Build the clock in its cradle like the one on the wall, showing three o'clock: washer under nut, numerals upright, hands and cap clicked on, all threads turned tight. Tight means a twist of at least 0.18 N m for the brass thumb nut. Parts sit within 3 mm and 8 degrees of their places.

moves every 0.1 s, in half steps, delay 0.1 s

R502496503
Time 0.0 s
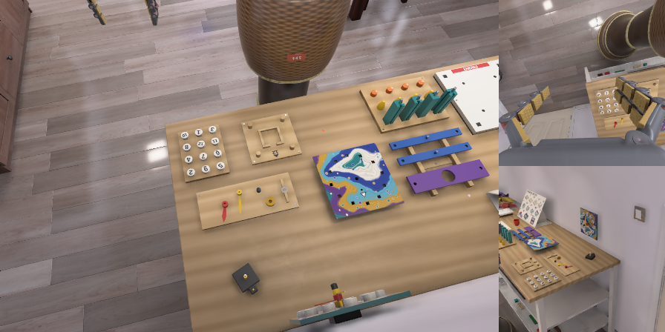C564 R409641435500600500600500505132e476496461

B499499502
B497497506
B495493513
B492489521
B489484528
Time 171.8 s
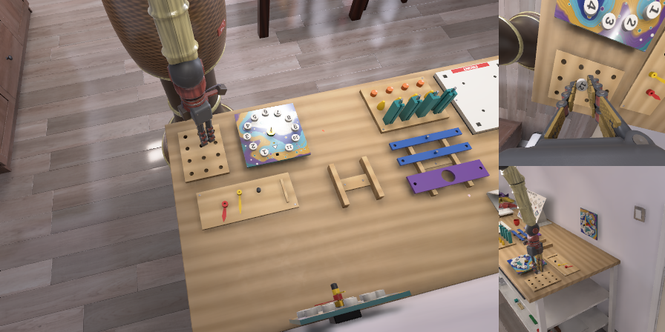C564 R458700379500600499556499417024e449531410

R634494475501482497500
R636496474501482497500
R633496478501482497500
R631496477499482498500
R621498481499484498500
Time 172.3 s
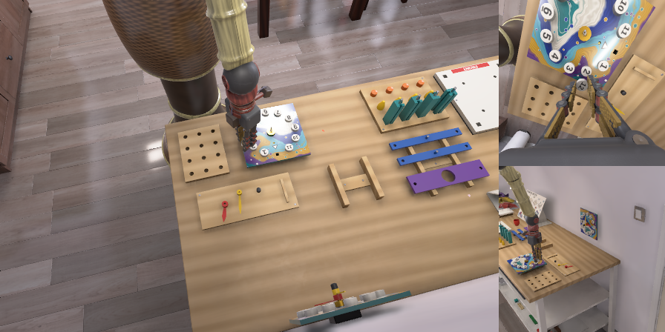C564 R490699372499600500568501426024e469535412

R597504485499488498500
R569512489501490497500
R534520494
R512522497
R500516500
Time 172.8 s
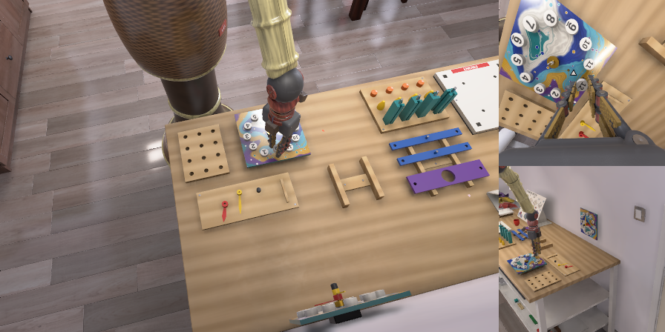C564 R512702368499600500575501434024e481543413

R498508501
hold
hold
hold
hold
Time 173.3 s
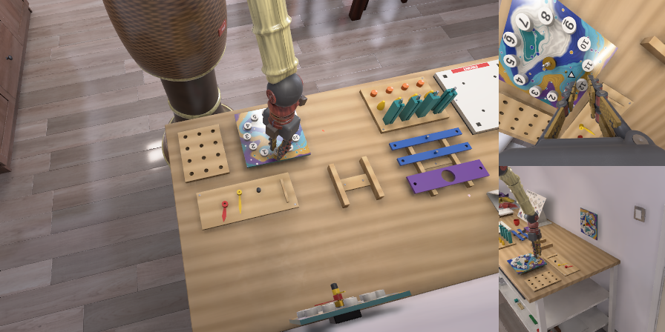C564 R512705368500600500575500434024e481545412

hold
hold
R498494501
hold
hold
R498496504
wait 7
R499500503
R499502503499502498500
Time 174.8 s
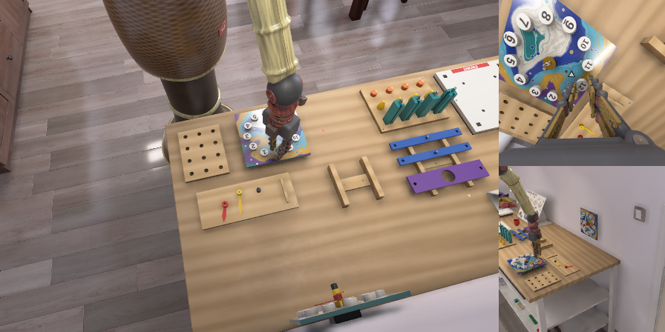C564 R512704368500600500575500434024e481545412

R499506503
R499508503
R499512503
R499510503
hold
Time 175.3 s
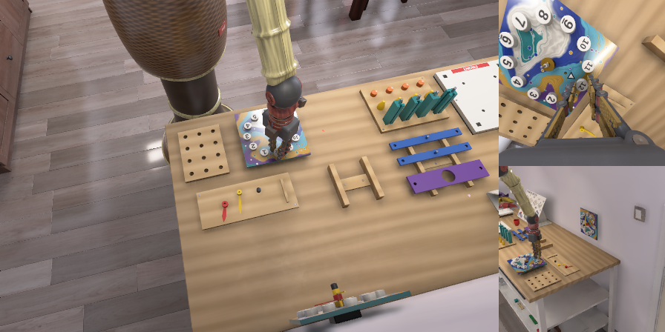C564 R512707368500600500574500433024e481547411

R498500504
hold
hold
R498496501
R498496501500500500510
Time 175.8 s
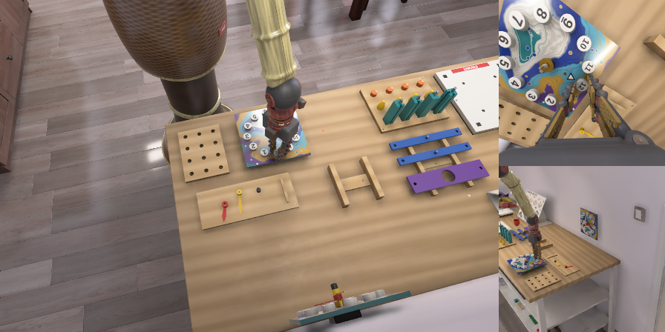C564 R512708368501600500574499433024e481548411

R498496501500500500508
hold
hold
hold
hold
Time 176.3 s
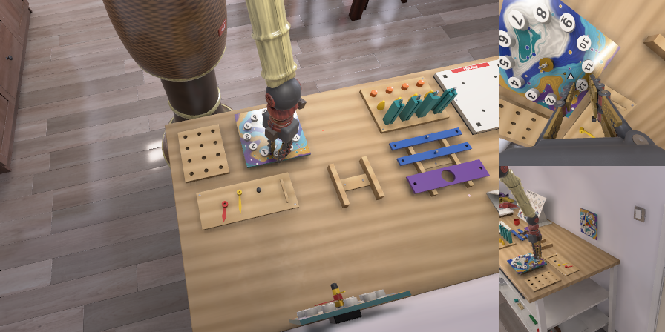C564 R512708368500600500574500433032e481548411

R499488503
R499476503
R493468497500498500500
R482470488500492500500
R465480468500482500500
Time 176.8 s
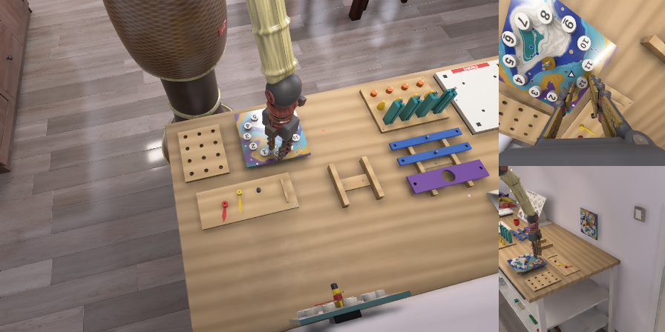C564 R512704368500600500575500434032e481545412

R445490448500472500500
R425496429498464501500
R413496418498458501500
R408496414498454501500
R407494412500454500500
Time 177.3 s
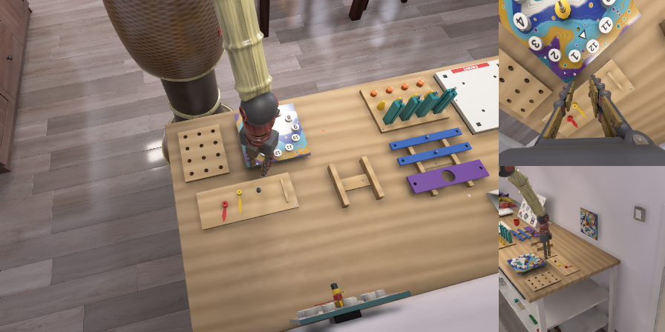C564 R495703351500600500590500457032e471545405

R410496416498454501500
R415496420498456501500
R428504432498464501500
R446514449498474501500
R468526473498484501500
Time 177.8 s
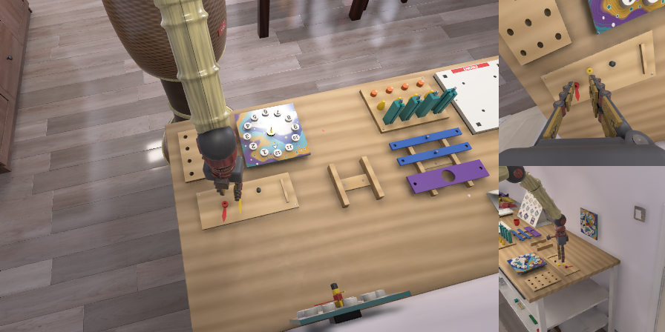C564 R475704331501600501600499492032e456551395

R486526490498492501500
R497520499
R499510503
hold
hold
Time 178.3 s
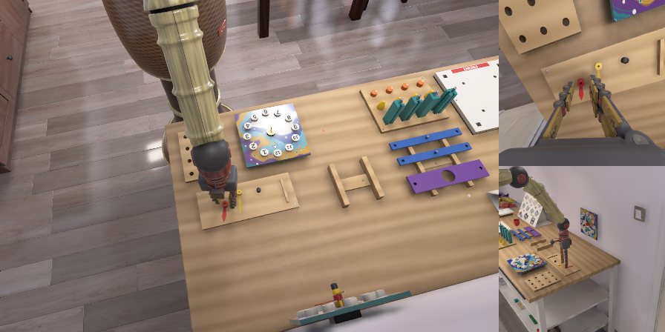C564 R472709329500600500600500497032e454557392

hold
R496508500
R493520497500502500500
R493528500
R496524500498502501476
R498514504
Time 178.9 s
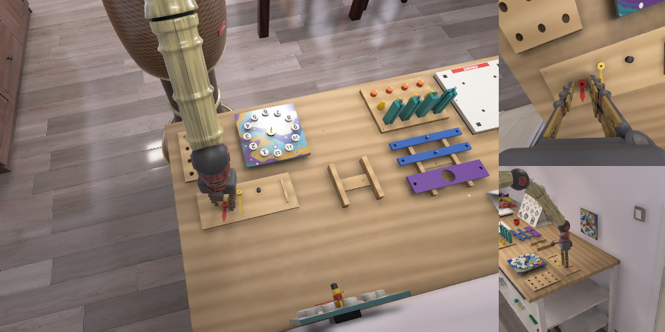C564 R471713328500600500600500496032e454561391

hold
hold
hold
hold
hold
